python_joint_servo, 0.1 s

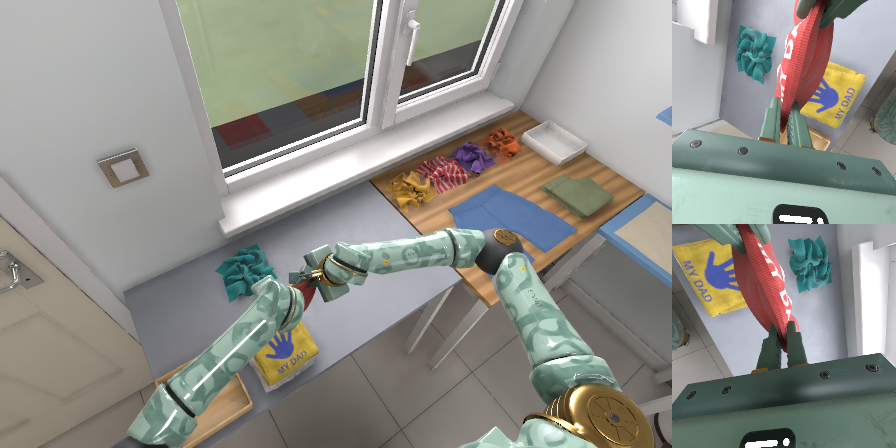R joints 88 33 -88 101 -144 85 138, 558 -103 286, 46 14 -88, 89 -6 46, 9. L joints 86 15 -86 90 -152 93 142, 556 -2 285, 46 -12 -88, -89 -8 -46, 10. Torso joints 386. Base. Camera 198 114 1049, 48 -38 -79, -56 -82 5
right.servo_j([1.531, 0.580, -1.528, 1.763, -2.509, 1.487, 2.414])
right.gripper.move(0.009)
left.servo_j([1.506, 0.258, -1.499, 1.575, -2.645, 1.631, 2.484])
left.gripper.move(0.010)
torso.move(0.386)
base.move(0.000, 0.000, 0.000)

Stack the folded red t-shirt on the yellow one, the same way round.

right.servo_j([1.531, 0.556, -1.527, 1.736, -2.510, 1.485, 2.411])
right.gripper.move(0.005)
left.servo_j([1.503, 0.270, -1.495, 1.567, -2.640, 1.620, 2.470])
left.gripper.move(0.005)
